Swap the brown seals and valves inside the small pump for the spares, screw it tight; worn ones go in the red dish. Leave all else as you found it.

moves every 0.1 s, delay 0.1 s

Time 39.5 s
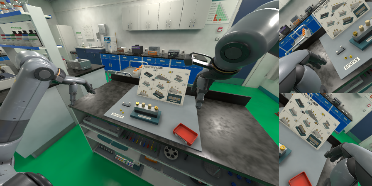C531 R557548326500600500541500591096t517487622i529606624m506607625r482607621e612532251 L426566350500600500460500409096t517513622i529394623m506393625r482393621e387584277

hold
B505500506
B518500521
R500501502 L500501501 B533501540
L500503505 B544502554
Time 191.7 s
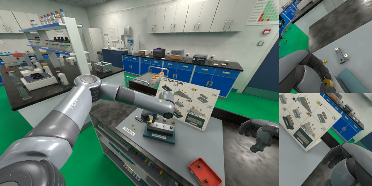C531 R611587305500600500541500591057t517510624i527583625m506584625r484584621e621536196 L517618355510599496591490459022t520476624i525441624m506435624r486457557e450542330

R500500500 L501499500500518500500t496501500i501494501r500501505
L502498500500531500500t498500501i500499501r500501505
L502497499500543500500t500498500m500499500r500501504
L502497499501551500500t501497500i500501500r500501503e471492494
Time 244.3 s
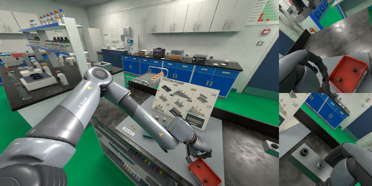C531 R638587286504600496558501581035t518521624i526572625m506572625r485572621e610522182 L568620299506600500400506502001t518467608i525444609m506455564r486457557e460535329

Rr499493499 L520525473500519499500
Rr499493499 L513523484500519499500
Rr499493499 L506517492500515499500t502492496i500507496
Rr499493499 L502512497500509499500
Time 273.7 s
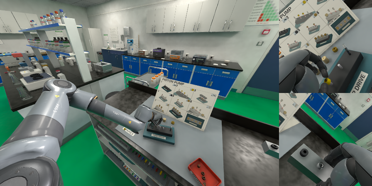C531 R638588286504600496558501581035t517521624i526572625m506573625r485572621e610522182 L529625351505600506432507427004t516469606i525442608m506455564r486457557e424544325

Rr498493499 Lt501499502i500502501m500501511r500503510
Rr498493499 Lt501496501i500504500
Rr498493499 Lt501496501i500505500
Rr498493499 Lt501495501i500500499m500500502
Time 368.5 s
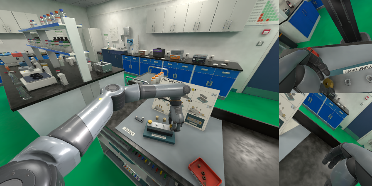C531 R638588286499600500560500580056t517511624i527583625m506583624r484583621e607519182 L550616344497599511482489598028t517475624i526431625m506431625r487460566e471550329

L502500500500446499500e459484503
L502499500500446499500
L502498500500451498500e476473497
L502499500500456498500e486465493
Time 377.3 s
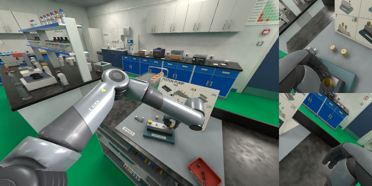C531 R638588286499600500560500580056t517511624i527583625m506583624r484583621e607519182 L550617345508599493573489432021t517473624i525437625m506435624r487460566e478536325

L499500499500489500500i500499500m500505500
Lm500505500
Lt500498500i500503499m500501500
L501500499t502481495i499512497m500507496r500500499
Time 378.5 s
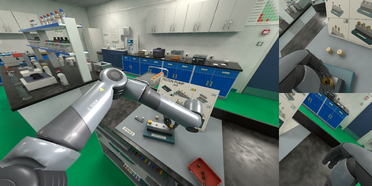C531 R638588286499600500560500580056t517511624i527583625m506583624r484583621e607519182 L550618345504600491547490412013t516470623i525440625m506442624r487460560e474535326

R500500500 L502500499500554500500
L502500498500553499500e465496503
L502499498500553500500i498527487r500499499
L502499498500553500500
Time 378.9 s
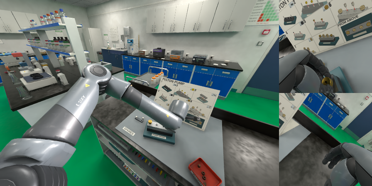C531 R638588286499600500560500580056t517511624i527583625m506583624r484583621e608519181 L551618344497600491470490405013t516470623i525440625m506442624r487459558e459531328

L502499498499550500500e480497499
L502498497500547500500e493488496
L502497497500542499500
L502497498500537499500
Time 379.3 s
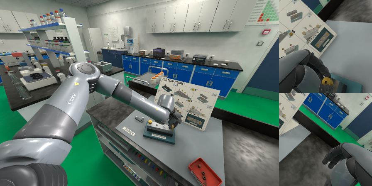C531 R638588286499600500560500580056t517511624i527583625m506583624r484583621e608519181 L551618343490599495413489453013t516470623i525440625m506442624r487458557e451529327

L501497498501534500500
L501498498501531500500
L501498498500529500500
L500498498500528501500e503520505
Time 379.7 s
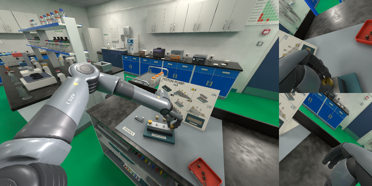C531 R638588286499600500560500580056t517511624i527583625m506583624r484583621e607519181 L551618343490599501401490503013t516470623i525440625m506442624r487458557e450532328

L500498497500528501500
L499499497500528501500
L499499497501528501500e513516503
L498499497501528501500
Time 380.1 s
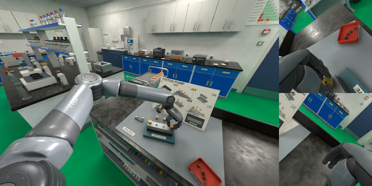C531 R638588286499600500560500580056t517511624i527583625m506583624r484583621e607519181 L551618343491600504410490543013t517470623i525440625m506442624r487458557e452541330

L498499497500528501500
L498499497500528501500e519510500
L497499497500528501500i498527487m500518490r500499499
L497499497501528501500
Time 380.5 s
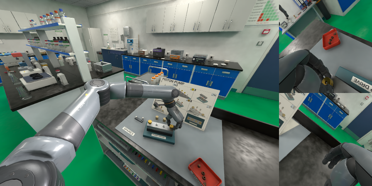C531 R638588286499600500560500580056t517511624i527583625m506583624r484583621e607519181 L551617343494600508435490576012t518470623i525440625m506443624r487458557e459547330

L497499497501528501500
L496499497501528501500e522504497
L496499498501528501500e523501496
L496499498501529502500e523503494
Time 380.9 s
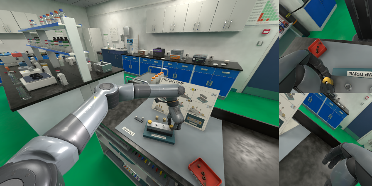C531 R638588286499600500560500580056t517511624i527583625m506583624r484583621e607519181 L550617343498599510471490595012t520470623i525440625m506444624r486457556e467550329

L496499498501527502500e521503494
L496499498500519501500t500458478m500515491e514498495
L495499499500513501500e509495496
L495499499501511501500
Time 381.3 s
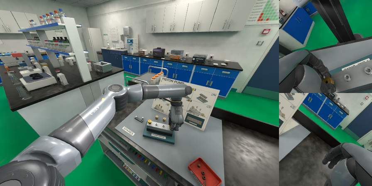C531 R638588286499600500560500580056t517511624i527583625m506583624r484583621e607519181 L550617343502600510506490599011t523470623i525440625m506445623r486457556e476551327

L495499499501510501500
L495499499501510501500t497459479i498528487m500514492
L499499499500497500500
hold
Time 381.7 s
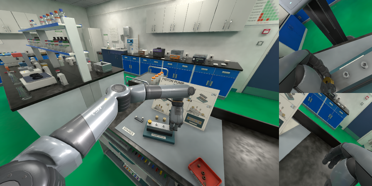C531 R638588286499600500560500580056t517511624i527583625m506583624r484583621e607519181 L550617343503600509521490597011t523470623i525440625m506445623r486457556e479550326

hold
hold
R501500498 Lt497459478
L498499499501497501500t497475491i499516494m500508496
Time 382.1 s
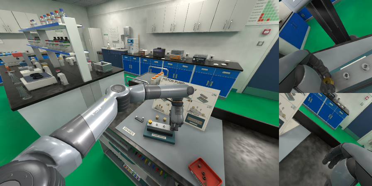C531 R638588286499600500560500580056t517511624i527583625m506583624r484583621e607519181 L551617343503600509514491599011t521470623i525440625m506445624r486457556e478551327

L497499498502490502500t500498500i500502500m500501500
L497498498502488503500t500501500i500499500m500499500
L497499499501493502500t500500499i500498500m500499500
Lt500500499i500498499m500498499
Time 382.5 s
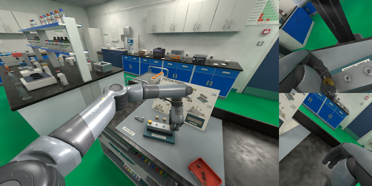C531 R639588285499600500560500580056t517511624i527583625m506583624r484583621e607519181 L551617343501599510505490599015t521473624i525440626m506444625r486457556e476550327

R498500501 L496499501t500500499i500497499m500498499
Lt499504500i501492500m500489500r500501503
L498500501t497505500m500487500r500503506
R500499499 Lt497503500m500489500r500502507
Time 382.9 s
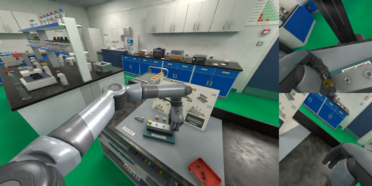C531 R638588286499600500560500580056t517511624i527583625m506583624r484583621e607519182 L550617343500599511501489599023t521476623i525435625m506438624r486457557e475550328

L500496500t497497500i500501499m500499500r500501508e500495499
L500487499501499500500t499487498i499508498m500508499r500500504e497490500
R500500500 L498481501502494500500t499498501i500503500m500501501r500500503e491488502
L495479503504484500500t499498501i500501501m500503501e481484504
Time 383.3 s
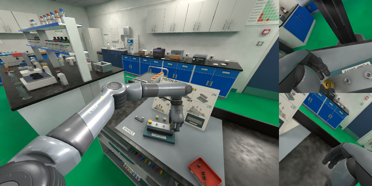C531 R638588286499600500560500580056t517511624i527583625m506583624r484583621e607519181 L550614343499599512501488599025t517474623i525434624m506432624r487459566e474547328

L487481511505471501500t501486497i500506499m500507498r500500499e468481505
L476484521505459501500t500499500i500501500m500502500r500501500e456480505
L466489529503451501500i500498500e447481501
L459494535502448501500t499507502m500497501r500500501e446483497
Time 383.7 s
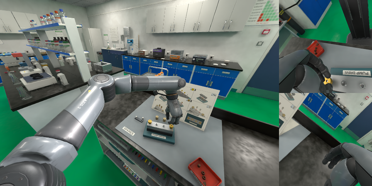C531 R638588286499600500560500580056t517511624i527583625m506583624r484583621e607519182 L544606349492598518461481590010t517465622i525439624m506438623r487460566e461540330

L457500537501448500500e449486493
L456505538500447499500e452489490
L457511537499448497500e457492488
L457517536499448495500e462494487
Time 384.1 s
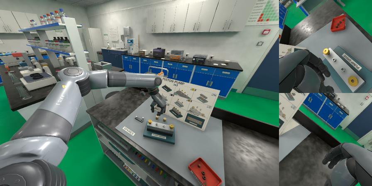C531 R638588286499600500560500580056t517511624i527583625m506583624r484583621e608519182 L526606364480598508408479534021t517472624i525434624m506435625r487460567e439534327

L462522530501452494500e469494487
L472524521502459494500
L480523515503465494500
L486522510503468495500e488505496
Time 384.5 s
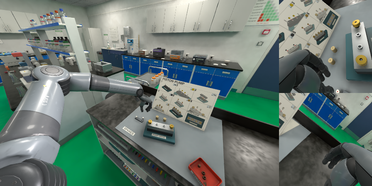C531 R638588286499600500560500580056t517511624i527583625m506583624r484583621e608519182 L511615377487599496408487464021t516472624i525434624m506435625r487460567e426531322

L491519504504470495500e485516497
L495518501505471496500e482528498
L496516501506472496500e484533499
L496513501507475496500e491528500
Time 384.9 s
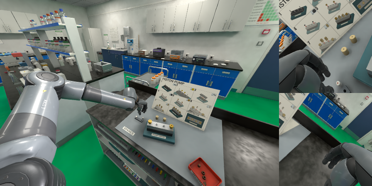C531 R638588286499600500560500580056t517511624i527583625m506583624r484583621e607519182 L506623380496600498433496426021t516472624i525434624m506435625r487460567e419538321

L498511500507479496500
L500506499505487497500
hold
hold
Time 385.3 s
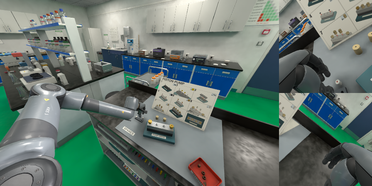C531 R638588286499600500560500580056t517511624i527583625m506583624r484583621e607519182 L506628380502600507459507409021t516472624i525434624m506435625r487460567e416547321

hold
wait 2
L501500501
hold
hold
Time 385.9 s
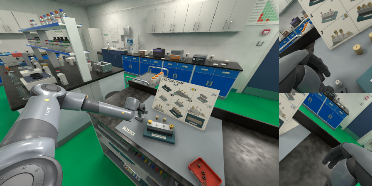C531 R638588286499600500560500580056t517511624i527583625m506583624r484583621e607519182 L506628380502600507459507409021t516472624i525434624m506435625r487460567e416547321

hold
L502499501494508503500
L504498502488517506500
L506498502488524507500e518478506
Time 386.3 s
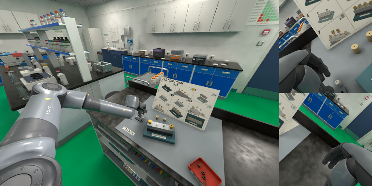C531 R638588286499600500560500580056t517511624i527583625m506583624r484583621e608519182 L506628381499600501452500412021t516472624i525434624m506435625r487460567e417546321

L506498502490529507500e521480507
L505498501493532506500e520488507
L505500499496536504500e514500506
L504501498499539502500e508514506
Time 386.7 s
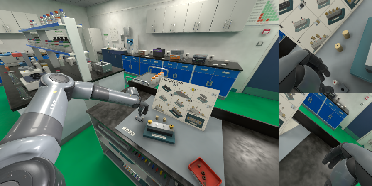C531 R638588286499600500560500580056t517511624i527583625m506583624r484583621e607519182 L508628381486599491419484443021t516472624i525434624m506435625r487460567e426539324

L502502498501541497500e497530503
L501502498501543491500e493545502
L498502498501539487500
L496503500500529485500
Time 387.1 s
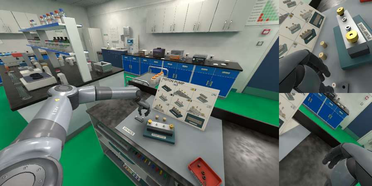C531 R638588286499600500560500580056t517511624i527583625m506583624r484583621e607519182 L510627380489599499401489494021t516472624i525434624m506435625r487460567e426550326

L498502500499518487500
L499501500499508493500
hold
hold
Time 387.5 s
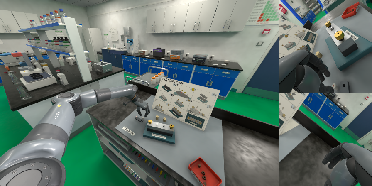C531 R638588286499600500560500580056t517511624i527583625m506583624r484583621e607519181 L509628380508600498403508524021t516472624i525434624m506435625r487460567e426559326

hold
L499506499500500501500
L499512499500500502500
L499515499
L499515499t500495500i500502500m500503500
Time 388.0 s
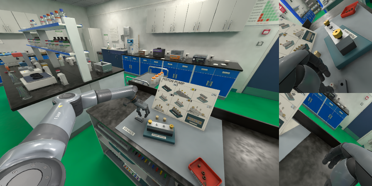C531 R638588286499600500560500580056t517511624i527583625m506583624r484583621e607519182 L509631380506600498403506524021t516472624i525434624m506435625r487460567e427560326

L499512499t500493500i500504500m500505500
L499507500t500493499i500504500m500505500
L500503501t500494500i500505500m500505500
Lt500495500i500505500m500505500
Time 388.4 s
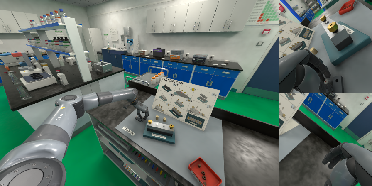C531 R638588286499600500560500580056t517511624i527583625m506583624r484583621e607519182 L509636380506600498403506524011t516466624i525438625m506439625r487460567e427562326

Lt500496500i500505500m500505500
Lt501500500i500499500m500505500
Li500499500m500505500
Lt501493498i500504499m500501499r500500499
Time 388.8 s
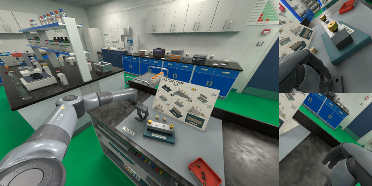C531 R638588286499600500560500580056t517511624i527583625m506583624r484583621e607519182 L509636380506600498403506524005t516464624i525440625m506445625r487460567e428563326

L500499500t501489497i499507499m500502498r500500497
L500493499500499500500i500506498
L500485499500497500500m500503498r500500497
L501472499501489500500r500500497
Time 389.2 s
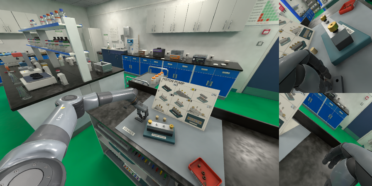C531 R638588286499600500560500580056t517511624i527583625m506583624r484583621e607519181 L509635380506600498403506523002t516462624i525440625m506446624r487460564e427562326

L503462497501481500500i499507498r500500497
L507457490500475499500t502491497r500500497e475464487
L512456484500472499500t502490497i499508498r500500497e479458486
L515464478500472499500t502489496
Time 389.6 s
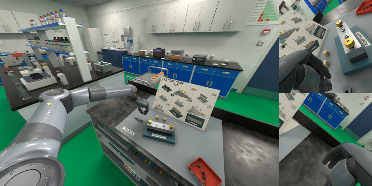C531 R638588286499600500560500580056t517511624i527583625m506583624r484583621e608519181 L511620378506600501400506497001t516461624i525440625m506447623r487460561e419551322

L519476473499475499500t502489496i499509497m500503499r500499498
L521484470498477499500r500499498e495492495
L522490470499476500500m500502499e498508500
L525498466500473501500r500499499e502525506
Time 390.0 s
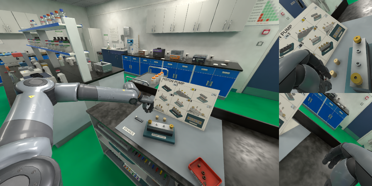C531 R638588286499600500560500580056t517511624i527583625m506583624r484583621e607519182 L518608367505600503409506460000t516461623i525440625m506447623r487459558e413540318

L526503466500471500500e513529512
L521507474501476499500
L514511483501484499500
L507513491500492500500
